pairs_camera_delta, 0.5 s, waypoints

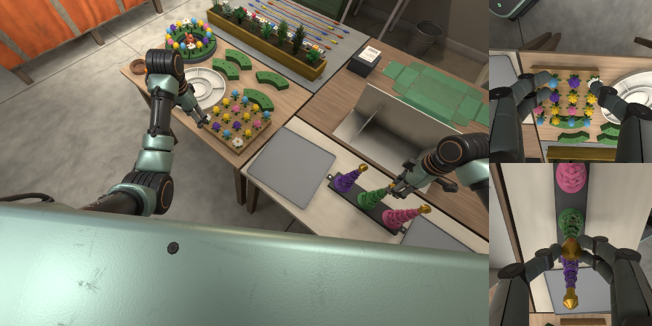R 482 74 658, 0 44 90, -62 70 -34, 19, tips 0 -19 145, 12 17 147, -12 18 147. L -177 -160 729, 8 36 93, -74 -60 30, 50, tips 0 34 146, 12 -33 147, -12 -33 147. Base. Camera 815, 0 -44 -90

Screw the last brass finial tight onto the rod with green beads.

R: position x=+0 y=+2 z=+0 rotation rx=+0.1 ry=+28.4 rz=+57.5 grip=-16 thumb thumb_x=+0 thumb_y=+12 thumb_z=-4 index index_x=+0 index_y=-9 index_z=-3 middle middle_x=+0 middle_y=-10 middle_z=-3 | L: position x=+0 y=+0 z=+0 grip=+1 thumb thumb_x=+0 thumb_y=+0 thumb_z=+0 index index_x=+0 index_y=+0 index_z=+0 middle middle_x=+0 middle_y=+0 middle_z=+0 | base forward=+0 left=+0 turn_left=+0.0
